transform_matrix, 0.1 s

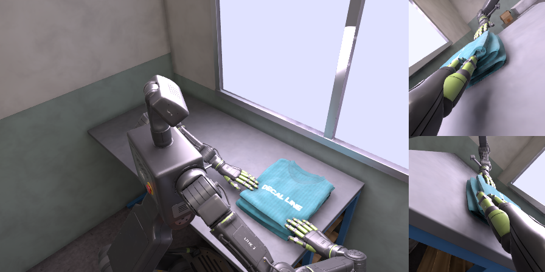R 368 -354 -10, -4 46 -89, -8 89 46, 30, tips 55 104 74, 27 145 96, 5 154 101, -18 146 97, -39 123 85. L 336 17 -11, 18 -42 -89, -34 82 -46, 30, tips 55 -104 75, 26 -144 96, 4 -154 101, -18 -145 96, -39 -121 88. Base. Camera -224 -801 1061, 36 72 -60, 87 -50 -7
right matrix: -0.996 -0.081 -0.041 0.368 -0.090 0.885 0.457 -0.354 -0.001 0.458 -0.889 -0.010; gripper: 0.030; thumb: 0.055 0.104 0.074; index: 0.027 0.145 0.096; middle: 0.005 0.154 0.101; ring: -0.018 0.146 0.097; little: -0.039 0.123 0.085
left matrix: -0.923 -0.340 0.179 0.336 -0.384 0.822 -0.420 0.017 -0.004 -0.456 -0.890 -0.011; gripper: 0.030; thumb: 0.055 -0.104 0.075; index: 0.026 -0.144 0.096; middle: 0.004 -0.154 0.101; ring: -0.018 -0.145 0.096; little: -0.039 -0.121 0.088
base: 0.000 0.000 0.000

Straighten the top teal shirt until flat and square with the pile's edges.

right matrix: -0.996 -0.081 -0.043 0.368 -0.092 0.892 0.442 -0.355 0.003 0.444 -0.896 -0.013; gripper: 0.026; index: 0.027 0.140 0.100; middle: 0.005 0.152 0.104; ring: -0.018 0.144 0.099; little: -0.039 0.122 0.086
left matrix: -0.923 -0.346 0.169 0.335 -0.385 0.831 -0.401 0.019 -0.001 -0.435 -0.901 -0.016; gripper: 0.015; index: 0.027 -0.140 0.100; middle: 0.004 -0.149 0.106; ring: -0.018 -0.140 0.101; little: -0.040 -0.123 0.085
